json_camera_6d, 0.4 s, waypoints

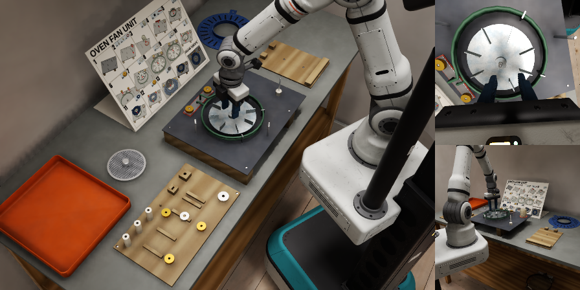R 39 -107 1400, 0 62 79, 61 62 -49, 39. Base. Camera 1170, 0 -61 -79
{"arm": {"position": [0.039, -0.107, 1.400], "rotation": [0.793, -0.481, 0.374, 0.609, 0.624, -0.489], "gripper": 0.039}, "base": [0.000, 0.000, 0.000]}

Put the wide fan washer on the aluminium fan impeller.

{"arm": {"position": [0.004, -0.049, 1.346], "rotation": [0.438, -0.710, 0.552, 0.899, 0.345, -0.270], "gripper": 0.039}, "base": [0.000, 0.000, 0.001]}
